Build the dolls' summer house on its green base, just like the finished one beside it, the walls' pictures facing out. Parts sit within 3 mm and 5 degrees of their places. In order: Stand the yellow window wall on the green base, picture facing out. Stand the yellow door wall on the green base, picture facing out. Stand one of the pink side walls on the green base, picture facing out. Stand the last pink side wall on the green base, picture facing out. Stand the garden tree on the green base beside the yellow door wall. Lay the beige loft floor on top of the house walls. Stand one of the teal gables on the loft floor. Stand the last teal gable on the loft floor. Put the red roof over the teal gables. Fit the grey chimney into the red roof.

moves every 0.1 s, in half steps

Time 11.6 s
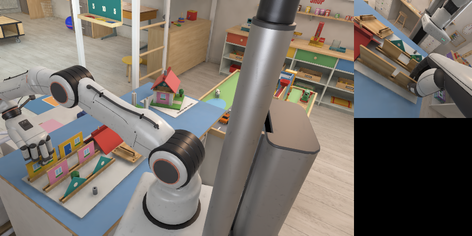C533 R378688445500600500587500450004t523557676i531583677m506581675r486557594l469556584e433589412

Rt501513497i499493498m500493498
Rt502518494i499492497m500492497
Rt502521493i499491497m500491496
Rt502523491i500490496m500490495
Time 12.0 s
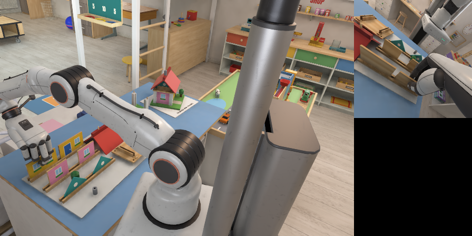C533 R378688445500600500587500451001t523559676i530581676m505580675r486557594l469556584e433589412

Rt502523490m501490495
Rt502524489
hold
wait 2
R502488500
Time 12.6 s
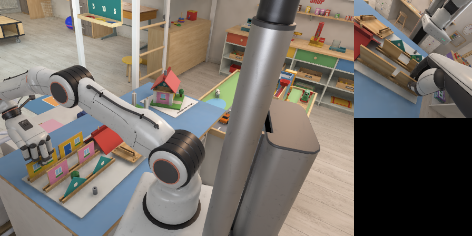C533 R378688445500600500587500451000t523559675i531581676m506581675r486557594l469556584e433589412

R502474500
R502450500
R502432498
R502422498
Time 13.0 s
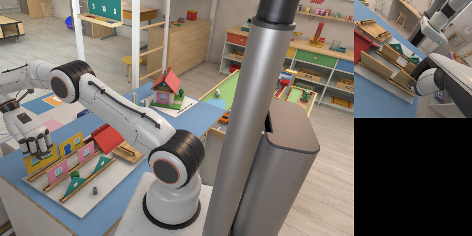C533 R378678445500600500587501450000t524560675i531582677m506580675r486557594l469556584e435584411

R502420500
R500424500
R502430498
R502448498
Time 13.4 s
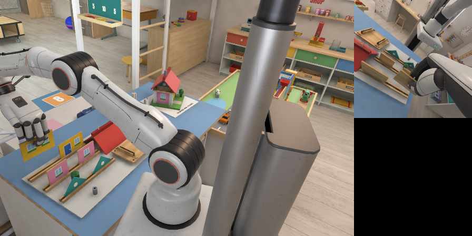C533 R378662445499600500587501450000t524560675i531582677m506580675r486557594l469556584e437577410

R502466498
R502486498
hold
hold
